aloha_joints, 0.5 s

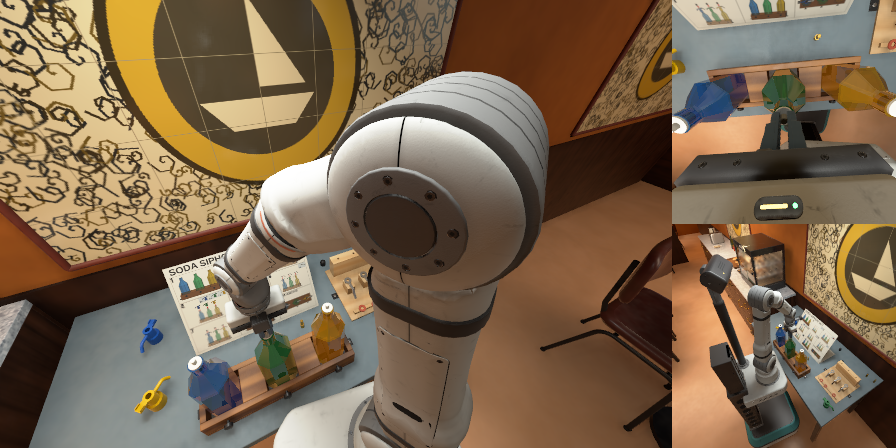R joints -39 3 137 -1 39 31, 315 205 1020, 1 0 -100, 15 -99 0, 9. Torso joints 538. Base. Camera 5 126 1578, 73 -21 -65, -28 -96 0
[-0.683, 0.059, 2.394, -0.013, 0.681, 0.541, 0.08, 0.538, 0.000, 0.000, 0.000]

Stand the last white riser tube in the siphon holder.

[-0.683, 0.059, 2.394, -0.013, 0.680, 0.541, 0.23, 0.538, 0.000, 0.000, 0.000]
